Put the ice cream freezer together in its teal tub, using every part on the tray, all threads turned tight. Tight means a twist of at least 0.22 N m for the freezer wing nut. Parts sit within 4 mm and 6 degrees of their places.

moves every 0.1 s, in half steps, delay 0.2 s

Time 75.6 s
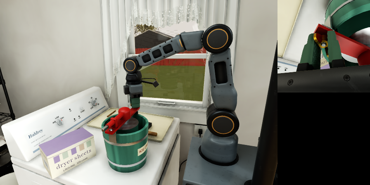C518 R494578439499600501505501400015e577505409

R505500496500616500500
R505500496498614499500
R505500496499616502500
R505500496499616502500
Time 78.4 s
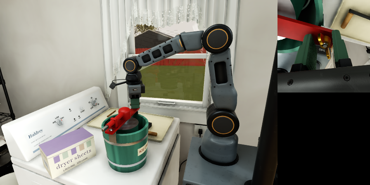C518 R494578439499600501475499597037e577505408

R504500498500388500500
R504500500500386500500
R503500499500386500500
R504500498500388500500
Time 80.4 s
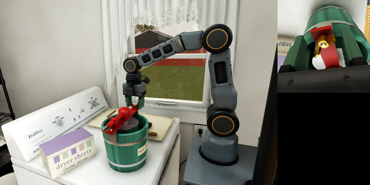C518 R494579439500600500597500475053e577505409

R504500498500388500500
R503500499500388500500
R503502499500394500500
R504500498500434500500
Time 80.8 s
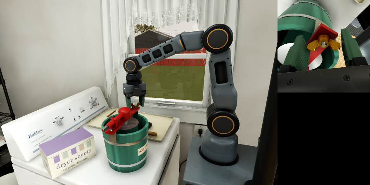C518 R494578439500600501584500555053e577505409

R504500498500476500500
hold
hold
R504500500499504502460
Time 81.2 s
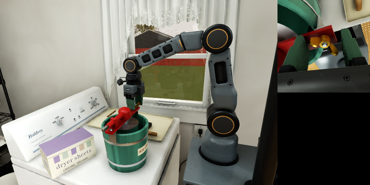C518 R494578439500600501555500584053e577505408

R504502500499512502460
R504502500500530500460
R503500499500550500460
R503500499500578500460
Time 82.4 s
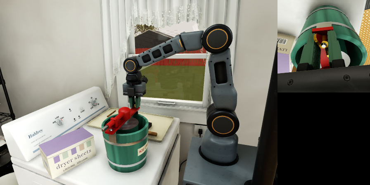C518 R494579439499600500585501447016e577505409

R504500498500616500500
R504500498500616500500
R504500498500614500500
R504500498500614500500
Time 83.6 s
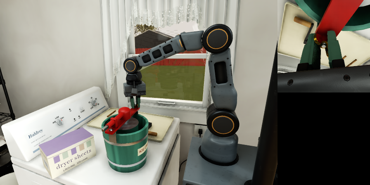C518 R494579439499600501400499500015e577505408

R504500498500616500500
R504500498500616500500
R504500498500614500500
R504500498500614500500
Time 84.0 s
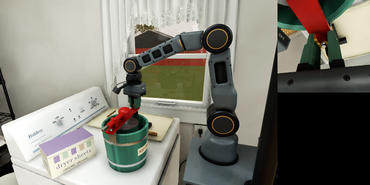C518 R494579439499600501434499576015e577505409

R504500498500606500500
R504500498500568500500
hold
hold
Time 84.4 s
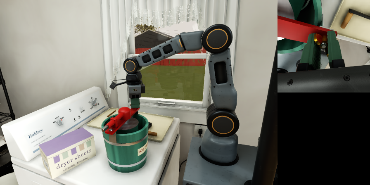C518 R494579439499600501507499600015e577505409

hold
R504500498500494500538
R504500498500484500500
R504500498500460500500
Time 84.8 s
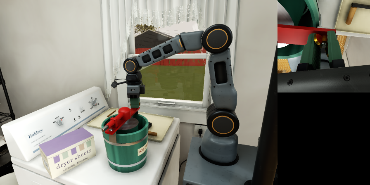C518 R494579439499600501511499599015e577505409

R503500499500436500500
R503502499500412500500
R503502499500396500500
R504500498499388502500
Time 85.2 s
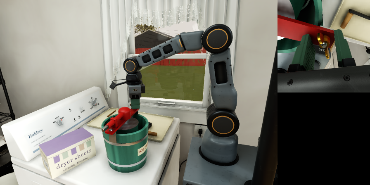C518 R494579439500600501476499597043e577505409

R504500498499386502500
R506500499500386500500
R503500499500388500500
R503500499500388500500
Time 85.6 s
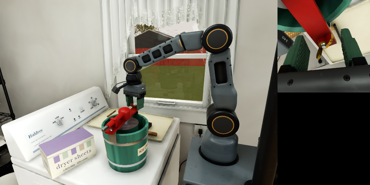C518 R494579439499600500407499538053e577505409

R503500499500386500500
R504500498500386500500
R504500498500386500500
R506502499500386500500
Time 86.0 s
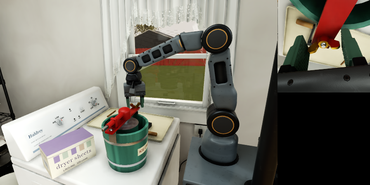C518 R494579439500600500406500466053e577505409

R506502499500388500500
R503500499499388502500
R503500499499386502500
R503500499502388501500
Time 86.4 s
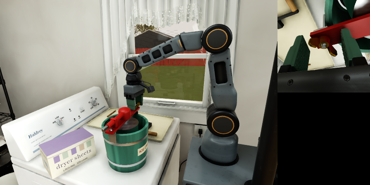C518 R494579439500600500473500404053e577505409

R504500498502388501500
R504500498500386500500
R504500498500388500500
R503500499500386500500
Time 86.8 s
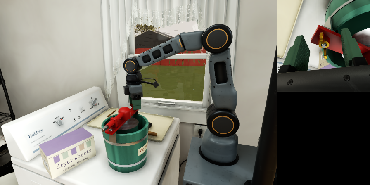C518 R494579439499600500544501410053e577505409

R503500499500386500500
R503502499500386500500
R504502498500388500500
R504500498499388502500
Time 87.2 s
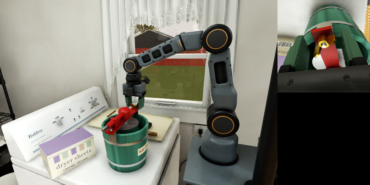C518 R494579439500600500599500485053e577505409

R506500499499388502500
R504500500502386501500
R503500499502396501500
R504500498500434500500
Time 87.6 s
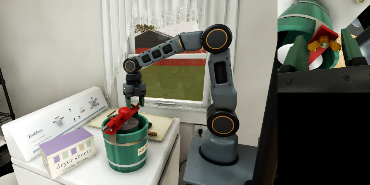C518 R494579439499600500584500555053e577505409

R504500498500476500500
hold
hold
R504500498500504500460
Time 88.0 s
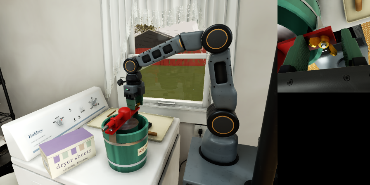C518 R494579439499600501555500583053e577505409

R504500498500512500460
R504500498500530500460
R504502498500550500500
R503502499500580500500
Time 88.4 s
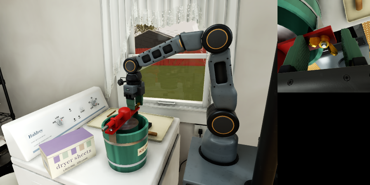C518 R494579439500600501561500579053e577505409

R503500499500604500460
R501500498500614500490
R501500498502618501474
R503502499500618500500
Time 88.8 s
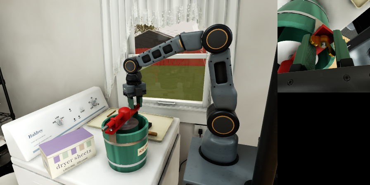C518 R494579439500600500596500527021e577505409

R504502498500618500500
R504502498500618500500
R504500498500618500500
R504500498500618500500
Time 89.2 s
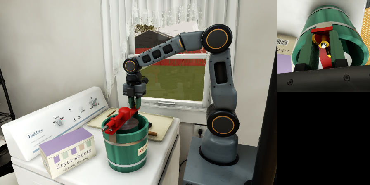C518 R494579439499600500582501443021e577505409

R504500498500618500500
R504500498500618500500
R504500498500618500500
R504500498500618500500
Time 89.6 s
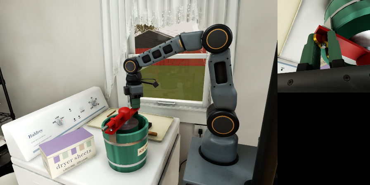C518 R494579439499600501508501400016e577505409

R504500498500618500500
R504500498500618500500
R505500496499618502500
R505500496499618502500
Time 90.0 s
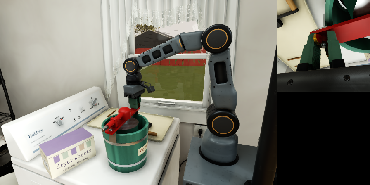C518 R494579439499600501428500430016e577505409

R505500496500618500500
R503500495499618502500
R502500497499616502500
R502500497499604502500
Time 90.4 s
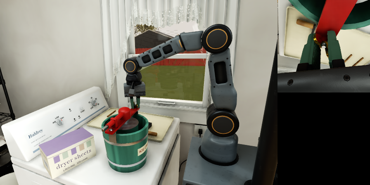C518 R494579439500600501401499510016e577505409

R502500497500586500500
R502500497500568500500
R502500497499556502500
R502500497500544500500
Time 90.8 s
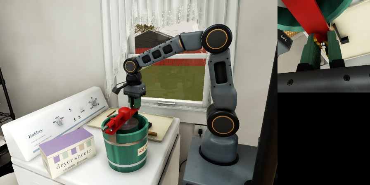C518 R494579439500600501432499573016e577505409

R502500497500532500500
R502500497500524500500
R502500497500518500500
hold
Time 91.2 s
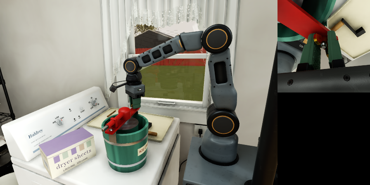C518 R494579439500600500457500590016e577505409

hold
R502500497502504501514
hold
hold
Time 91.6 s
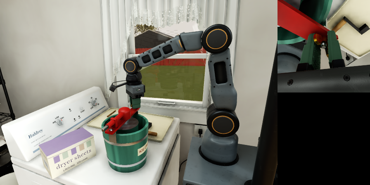C518 R494579439500600500460499592016e577505409

hold
R504500498500500500500
hold
R503496499
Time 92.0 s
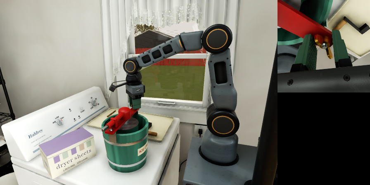C518 R494579439499600501461499592030e577505409

R503480499
R504462500499500502500
R510456506492496505500
R515462514486490508500
